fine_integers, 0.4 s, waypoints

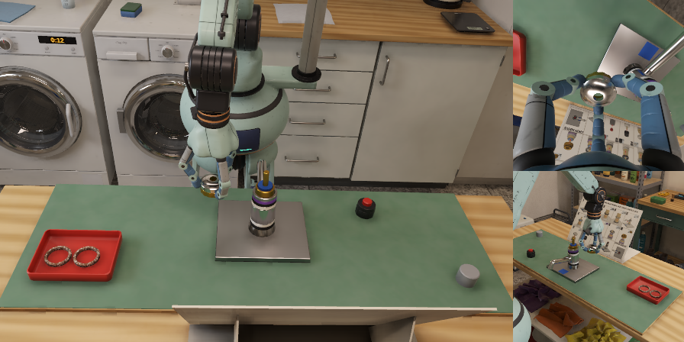R 449 -43 161, -1 -1 -100, 9 100 -1, 45, tips 0 -30 146, 26 15 146, -27 16 146. Base. Camera 1175 -7 764, -79 5 -62, 3 100 5
44922,-4285,16117,-1416,-31327,126,4531,0,-3036,14635,2592,1545,14589,-2720,1574,14610,0,0,0

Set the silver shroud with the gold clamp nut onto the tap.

43797,3497,21367,-1411,-31281,40,3082,0,-1726,14190,1185,554,13988,-1155,681,13998,-10,-6,0
